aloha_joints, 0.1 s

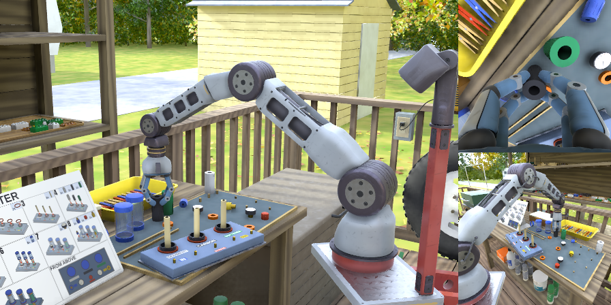R joints 42 49 73 0 59 136, 821 -459 83, 0 0 -100, -100 -4 0, 12, tips 19 -14 146, 18 14 145, -18 13 145, -18 -14 146. Torso joints 319. Base. Camera 914 1265 670, -18 -95 -24, -98 18 1
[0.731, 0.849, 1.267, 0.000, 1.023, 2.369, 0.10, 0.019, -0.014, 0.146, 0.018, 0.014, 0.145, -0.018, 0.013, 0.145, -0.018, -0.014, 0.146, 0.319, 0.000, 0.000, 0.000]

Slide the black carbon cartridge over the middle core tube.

[0.731, 0.846, 1.266, 0.000, 1.027, 2.369, 0.00, 0.019, -0.006, 0.143, 0.018, 0.001, 0.140, -0.018, 0.002, 0.141, -0.018, -0.001, 0.141, 0.319, 0.000, 0.000, 0.000]
